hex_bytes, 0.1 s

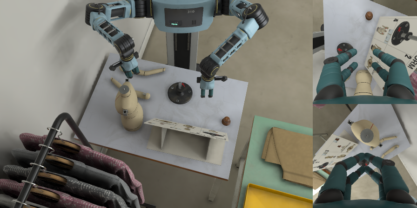R -200 1333 851, 0 100 0, -56 0 83, 0, tips 19 -6 130, 19 5 131, -19 5 131, -19 -5 131. L 156 1470 819, 0 100 0, -1 0 -100, 34, tips 19 25 131, 19 -25 131, -19 -25 131, -19 25 131. Base. Camera 2531, -5 89 46, 100 6 0

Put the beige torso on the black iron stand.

88A82D8C57FD7FF7219AE8007738038008AB80E8008AC80F800756810800800800800800800B0C800800800800800800800800800800800800800800800
